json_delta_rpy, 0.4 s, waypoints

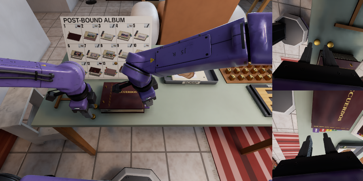R 419 -19 93, 16 -18 -97, 92 39 8, 35. L 368 215 58, 0 0 -100, 100 7 0, 33. Base. Head 4 53. Camera 123 6 545, 60 4 -80, 7 -100 0

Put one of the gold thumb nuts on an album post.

{"right": {"position": {"x": -0.9, "y": 11.7, "z": 2.3}, "rotation": {"roll": -7.8, "pitch": -11.1, "yaw": 33.5}}, "left": {"position": {"x": -1.7, "y": -0.9, "z": -19.6}, "rotation": {"roll": -0.1, "pitch": 0.1, "yaw": 0.0}}, "head": {"pan": 0.0, "tilt": -0.1}}
